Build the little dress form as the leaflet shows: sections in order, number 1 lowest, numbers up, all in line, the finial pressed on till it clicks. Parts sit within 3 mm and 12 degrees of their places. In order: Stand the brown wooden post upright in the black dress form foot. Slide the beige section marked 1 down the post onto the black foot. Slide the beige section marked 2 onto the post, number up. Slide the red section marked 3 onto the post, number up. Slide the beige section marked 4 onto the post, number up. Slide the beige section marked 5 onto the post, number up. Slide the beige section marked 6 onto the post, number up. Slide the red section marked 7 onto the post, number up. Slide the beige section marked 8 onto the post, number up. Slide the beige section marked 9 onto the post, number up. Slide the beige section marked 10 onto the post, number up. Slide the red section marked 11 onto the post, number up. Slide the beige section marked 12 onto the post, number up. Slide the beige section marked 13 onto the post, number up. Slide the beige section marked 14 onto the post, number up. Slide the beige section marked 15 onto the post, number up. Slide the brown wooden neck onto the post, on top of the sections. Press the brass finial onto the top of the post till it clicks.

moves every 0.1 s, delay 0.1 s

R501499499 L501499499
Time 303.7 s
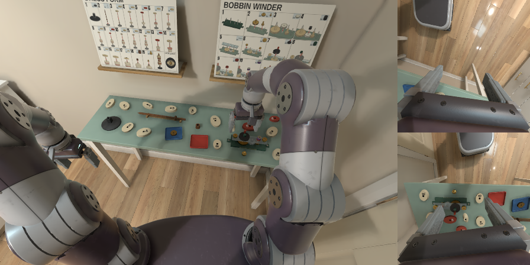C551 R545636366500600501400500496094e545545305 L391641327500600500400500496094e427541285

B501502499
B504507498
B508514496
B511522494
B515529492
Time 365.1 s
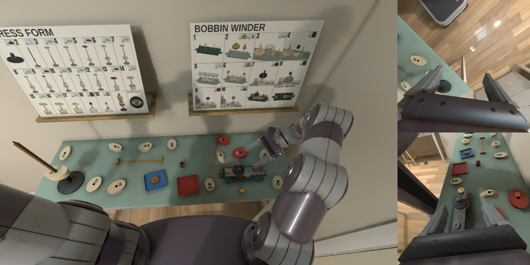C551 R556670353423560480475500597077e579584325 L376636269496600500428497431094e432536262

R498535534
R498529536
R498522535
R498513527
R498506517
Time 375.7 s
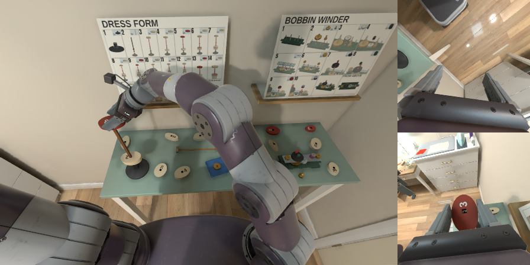C551 R420607352420560492490500599058e509555306 L376636269496600500428497431094e433536261

R502499499
hold
R501499499
R500501498
R499503497500501500500
R499504498
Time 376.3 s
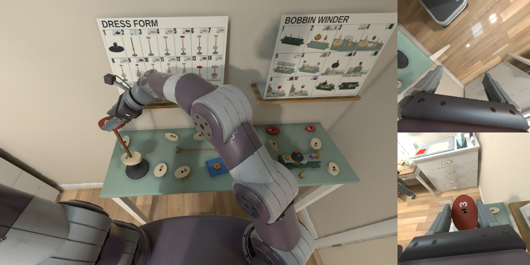C551 R420608352420560492491500600058e509555306 L376636269496600500428497431094e433536261

R500503499
R501503499
R501503499
R500503499
R500502499
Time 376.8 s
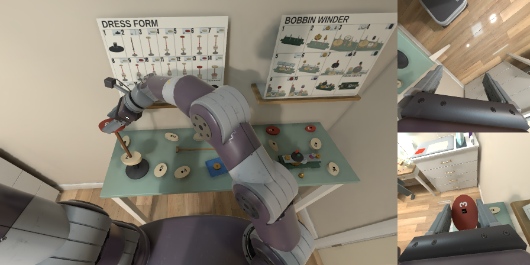C551 R419611351420560493491500600058e508556306 L376636269496600500428497431094e433536261

R501502499
R502502499
hold
hold
hold
R501506499
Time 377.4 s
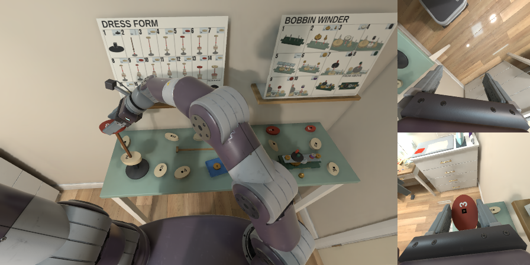C551 R419612351420560493491500600058e508556306 L376636269496600500428497431094e433536261

R501514499
R501526500
R502536500
R502543499
R501545499
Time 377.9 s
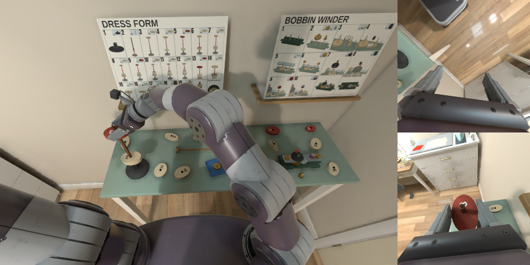C551 R419625352420560492491500600058e506562310 L376636269496600500428497431094e433536261

R501546499
R502545499
R502545499
R501543500
R502536499
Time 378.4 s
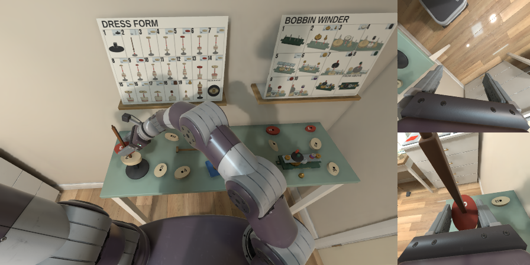C551 R419651352420560492491500600058e500576315 L376636269496600500428497431094e433536261

R502527499
R501516499
R501507499
hold
hold
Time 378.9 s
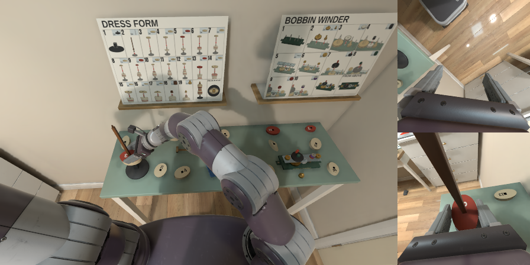C551 R419662352420560493491500600058e499582317 L376636269496600500428497431094e433536261

R501499500500499500518
hold
hold
R501499499
hold
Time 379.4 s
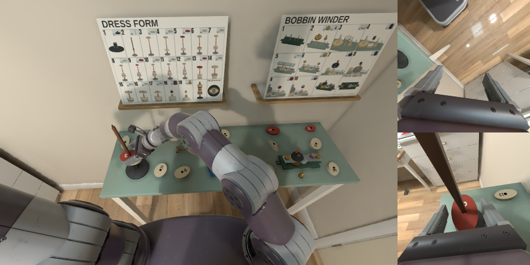C551 R419662352420560492490500600076e499582317 L376636269496600500428497431094e433536261

hold
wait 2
R505498500
R510496500
R517493501
R523493501
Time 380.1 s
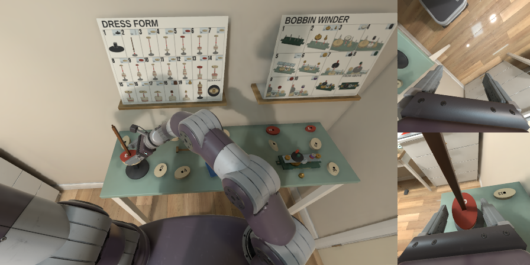C551 R423661352420560492490500600076e502579317 L376636269496600500428497431094e433536261

R529496500500498500500
R534502499500495500500
R540511496500492500500
R545519494499489500500
R547524493499487500500
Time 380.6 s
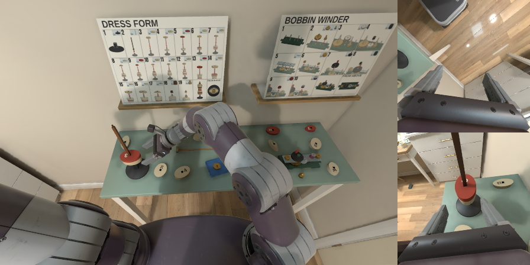C551 R443665351421560484479500598076e511578322 L376636269496600500428497431094e433536262

R548527492500487500500
R549527492500486500500
R548526492499486500500
R546525492499487500500
R543524493500488499500
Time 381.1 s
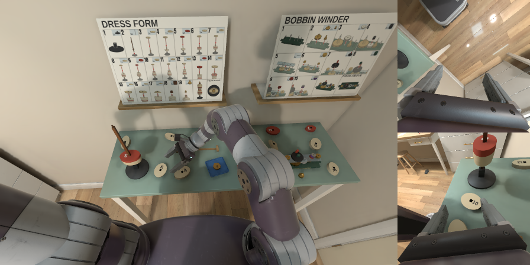C551 R468679347428559465456500590076e523589331 L376636268496600500428497431094e433536261

R533518495500491499500
R521511496500494500500
R510505497
R504501498500499499500
hold
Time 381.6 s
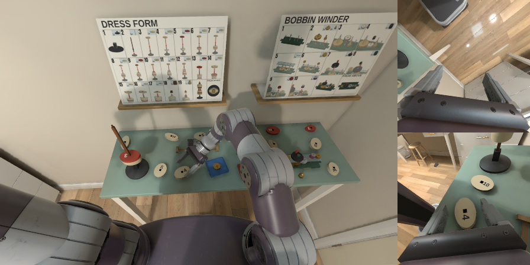C551 R478685346432560458448500585076e527593334 L376636268496600500428497431094e433536261

hold
R500502499
R499506498
R497510497
R496512497
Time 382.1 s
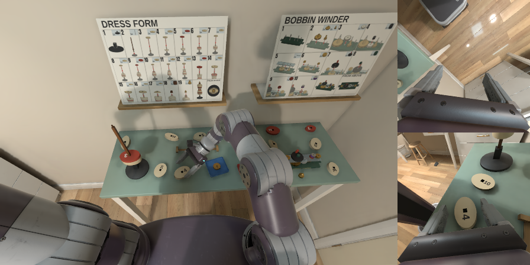C551 R477688346432560458448500585076e526596334 L376636268496600500428497431094e433536261

R496510497
R498506498
R500503499
hold
hold
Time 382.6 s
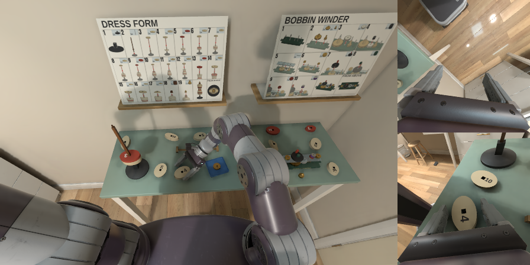C551 R476692345432560458448500585076e525599335 L376636268496600500428497431094e433536261

R501499499500501500476
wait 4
R501499499500500500495
hold
hold
R500495499
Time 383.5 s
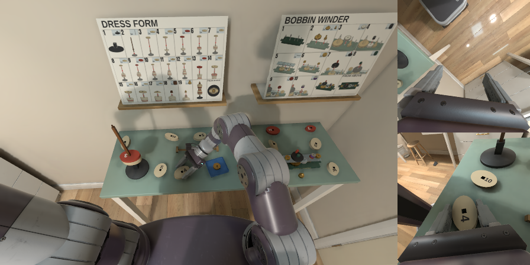C551 R476691345432560458448501586057e526598334 L376636268496600500428497431094e433536261

R500489499
R497478500500501500500
R492467501500502501500
R486459501500504501500
R481454501500506500500
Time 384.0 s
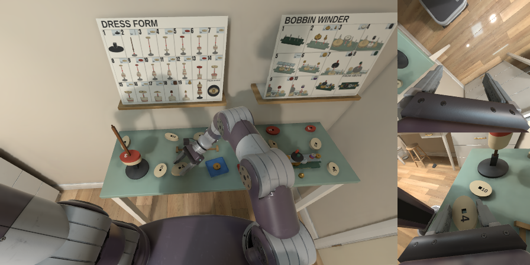C551 R472678346430560462452500588057e524586331 L376636268496600500428497431094e433536261

R479451502500507500500
R478450502500507500500
R478451502500507501500
R478451503500507501500
R478450503500507501500
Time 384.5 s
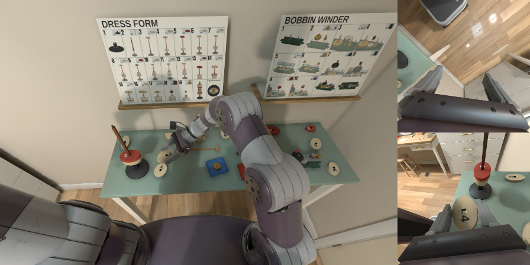C551 R459651347425560472465500594057e522567319 L376636269496600500428497431094e433536261

R478450503500508500500
R478450503500508500500
R478450503500507501500
R479451503500507501500
R479451503500507501500
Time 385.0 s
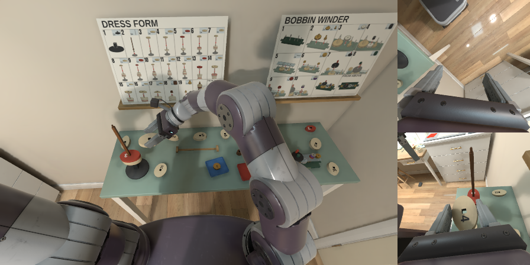C551 R447624349422560483479500598057e521553307 L376636269496600500428497431094e433536262

R477453503500507500500
R475457503500507500500
R470468503500505501500
R466480503501503501500
R466493503
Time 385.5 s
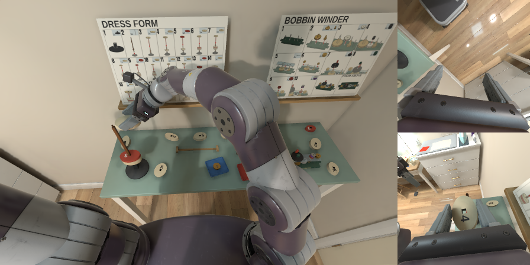C551 R431604351421561491489500599057e516550303 L376636269496600500428497431094e433536262

R469501502
R478506502
R488508501
R497507500
R501505499
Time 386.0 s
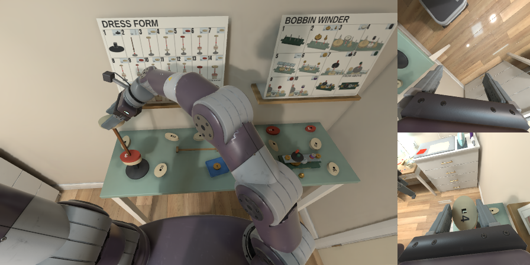C551 R420606352420560492489500599057e510555306 L376636269496600500428497431094e433536261

hold
hold
hold
R500500499
R499502499
R500504499
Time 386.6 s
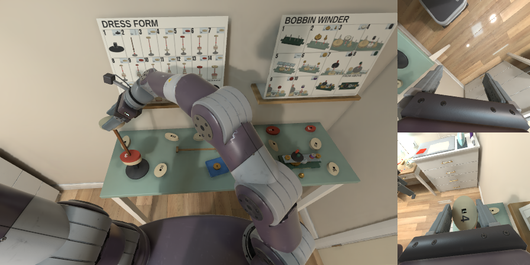C551 R420608352421560492489500599057e509556306 L376636269496600500428497431094e433536261

R501504499
R501503499
R501503499
R501503499
R500503499
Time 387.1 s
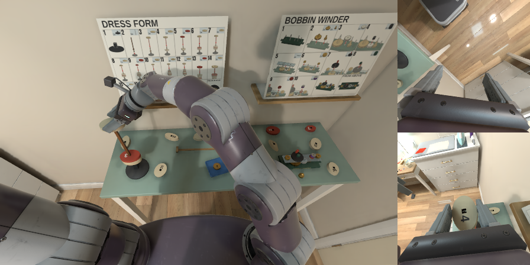C551 R419610352420560492489500599057e509557306 L376636269496600500428497431094e433536261

R500503499
R501503499
hold
R501499500
hold
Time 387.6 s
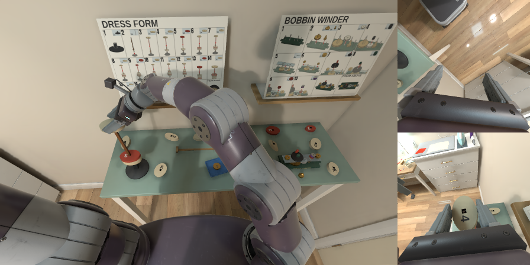C551 R419611352420560492489499599057e508557307 L376636269496600500428497431094e433536262

hold
hold
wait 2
R502498499
R502496499
hold
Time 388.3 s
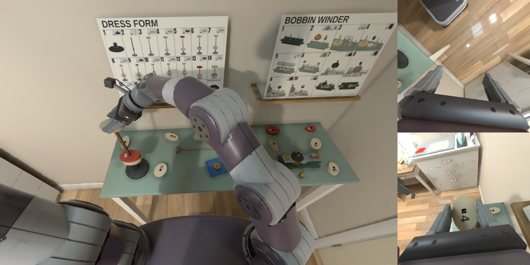C551 R419610352420560492489500599057e509557306 L376636269496600500428497431094e433536261

hold
hold
R501499500
R501500500
R501501499
R501502499
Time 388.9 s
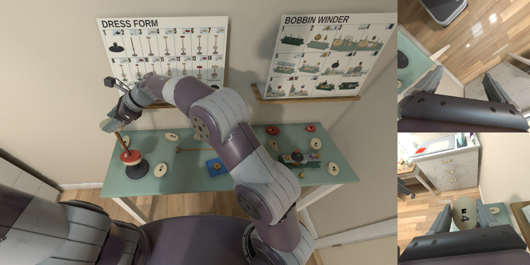C551 R419610352421560492489500599057e508557306 L376636269496600500428497431094e433536261

R501502499
R501502499
R501503499
hold
R501499500
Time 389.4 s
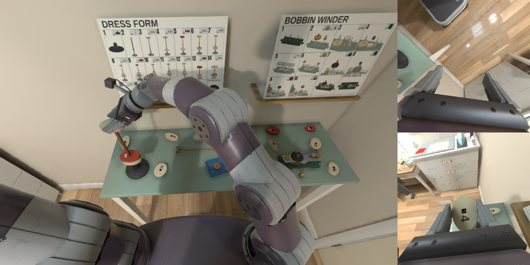C551 R419611352420560492489499599057e508557307 L376636269496600500428497431094e433536262

hold
hold
hold
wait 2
R502498499
R502497499
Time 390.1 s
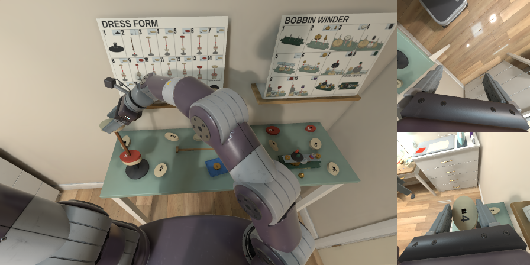C551 R419611352420560492489500599057e508557306 L376636269496600500428497431094e433536261

R502497499500502500500
R502498500500503500500
R501499499500502500500
R501499499
hold
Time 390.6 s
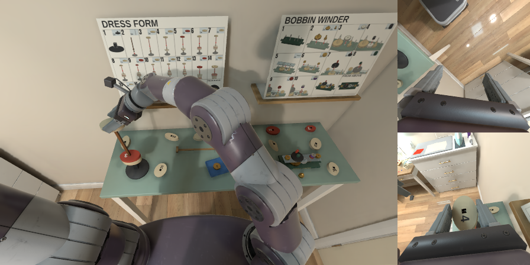C551 R419610352420560494492500600057e509556305 L376636269496600500428497431094e433536261

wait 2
R501500499
R501501499
R500502499
R500502499
R501503499
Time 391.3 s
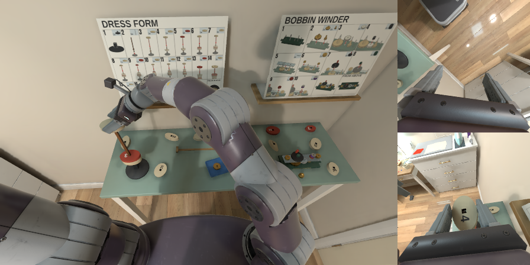C551 R419611352420560494492500600057e509556306 L376636269496600500428497431094e433536261

hold
R501499500500500500500
hold
hold
hold
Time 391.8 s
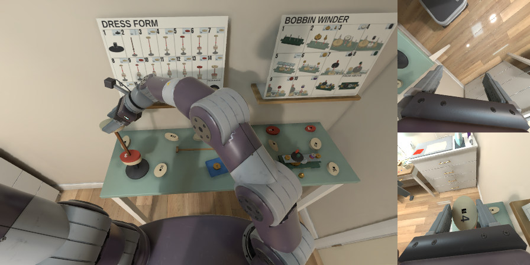C551 R419611352420560494492500600057e509556306 L376636269496600500428497431094e433536261

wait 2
R502498499
R502496499
R501496499500494500500
R501498499500489500500
R501499499499492500500
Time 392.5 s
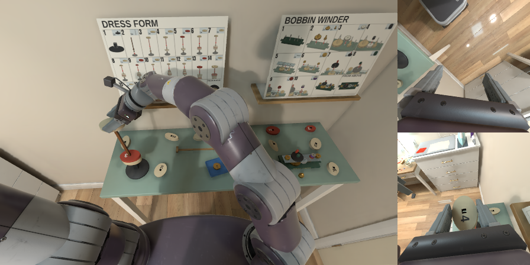C551 R419610352421560487484500599057e508558308 L376636269496600500428497431094e433536262

hold
hold
hold
hold
hold
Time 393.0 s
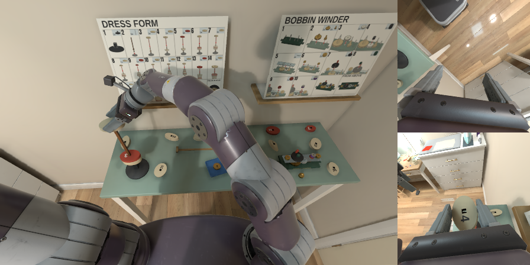C551 R419610352421560485482501598057e507559309 L376636269496600500428497431094e433536262

R501501500
R501502499
R501502499
R501501499
R501502499
R501503499
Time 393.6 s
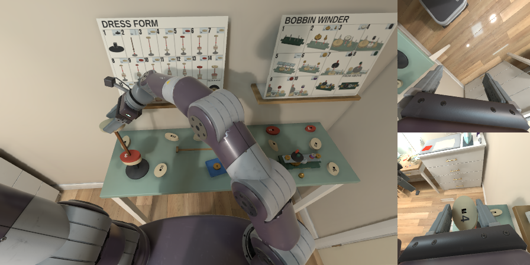C551 R419611352421560485482500598057e507560309 L376636269496600500428497431094e433536262

R501499499500500500500
hold
hold
hold
hold
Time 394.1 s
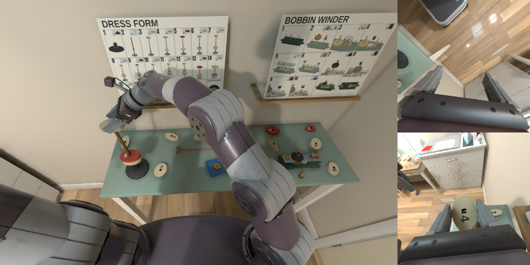C551 R419611352421560485482500598057e507560309 L376636269496600500428497431094e433536261

hold
R501498499
R502496500501501500500
R502496500501505500500
R502498500500508500500
R501499499500510500500
R501499499500510500500
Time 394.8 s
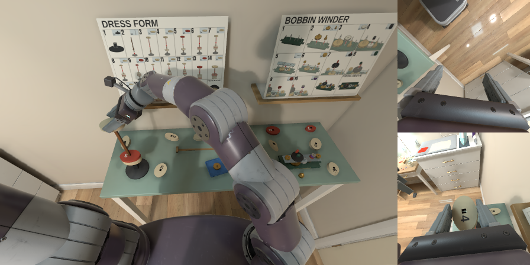C551 R419610352420560492490500600057e509556306 L376636269496600500428497431094e433536261

R502499499500506500500
hold
R501499500
hold
hold
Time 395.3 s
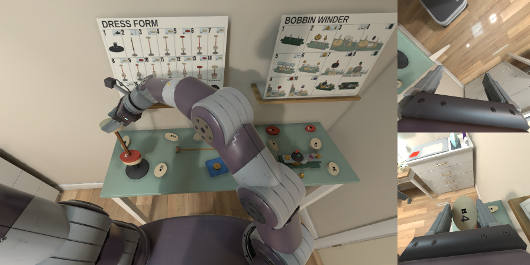C551 R419610352420560498498500600057e509555304 L376636269496600500428497431094e433536261

hold
hold
R501499499
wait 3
R501500499
R500501499
R500502499
R501502499
R501502499
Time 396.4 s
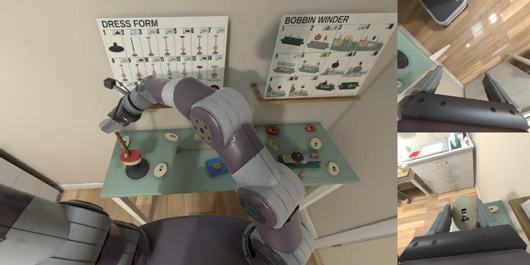C551 R419611352420560498498500600057e509555304 L376636269496600500428497431094e433536261

R502503499
R501503500500500499500
R501499500500500500500
R501499499500500500500
hold
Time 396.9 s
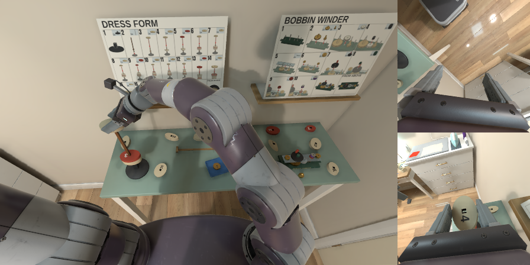C551 R419611352420559498498500600057e509555304 L376636269496600500428497431094e433536262

hold
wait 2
R501498500
R502496500
R502497499500496499500
R502498498500492499500
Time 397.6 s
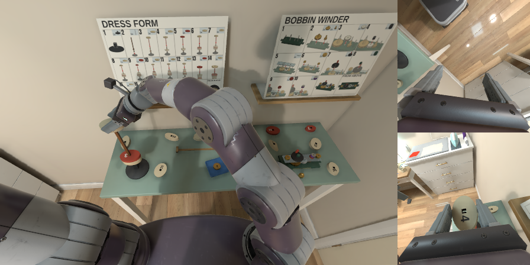C551 R419610352420560498497500600057e509555305 L376636269496600500428497431094e433536261

R501499499500491500500
R501499499500492501500
R501499499500495501500
hold
hold
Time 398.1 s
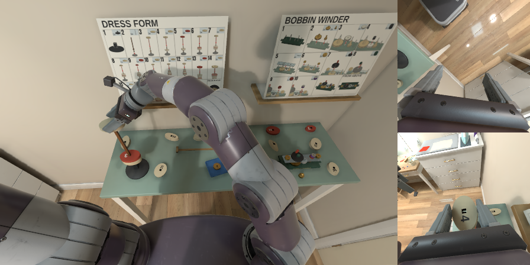C551 R419610352421560487484500599057e508559308 L376636268496600500428497431094e433536261

hold
hold
R501500499
R501502499
R500502499
R501502499
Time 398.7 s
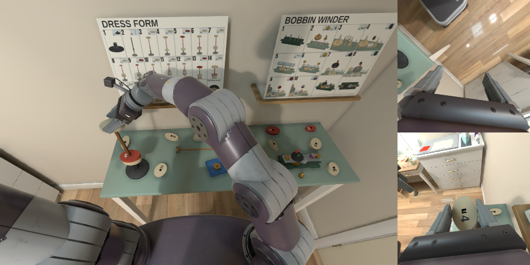C551 R419611352421560487484500599057e508559308 L376636269496600500428497431094e433536261

R501503499
hold
R501499500
hold
hold
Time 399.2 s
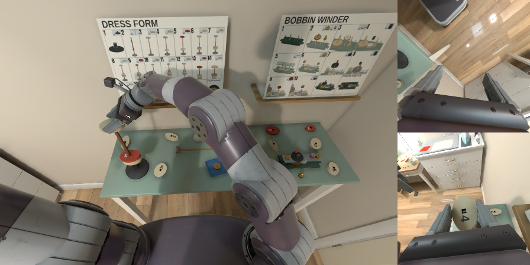C551 R419611352421560487484500599057e508559308 L376636269496600500428497431094e433536261

hold
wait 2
R501498499
R502496499
R502496500500506500500
R502498500500511500500
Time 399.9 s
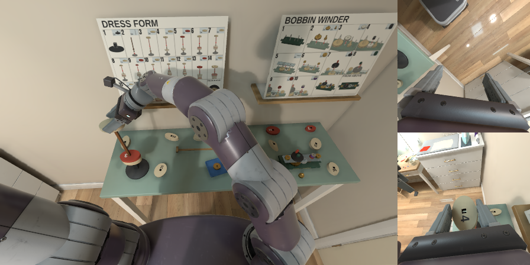C551 R419610352421560488485500599057e508558307 L376636268496600500428497431094e433536261

R501498499501509500500
hold
hold
hold
hold
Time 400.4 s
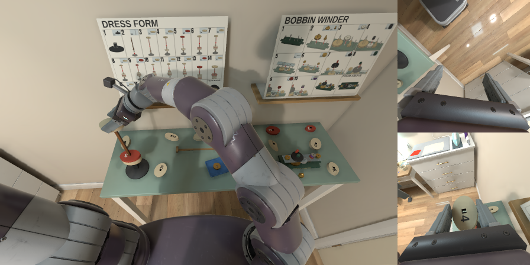C551 R419610352420560497496500600057e509555304 L376636269496600500428497431094e433536262

hold
R502499500
hold
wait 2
R502499498500496500500
R502499496499493500500
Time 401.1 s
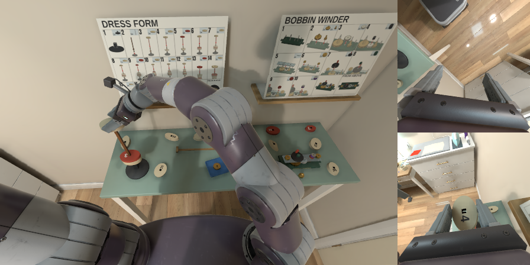C551 R419610352420560497496500600057e509555305 L376636269496600500428497431094e433536261

hold
R502500499
R502499499500499501500
hold
hold
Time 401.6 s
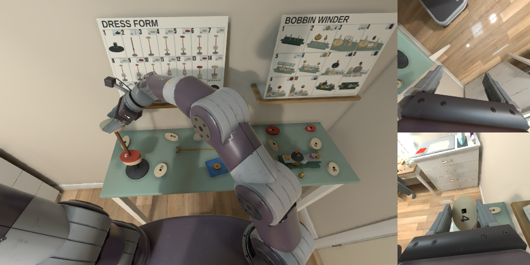C551 R420610352420560491489501599057e509557306 L376636269496600500428497431094e433536261

hold
R500500500501501500500
hold
R501500499
R501501499
R501502499
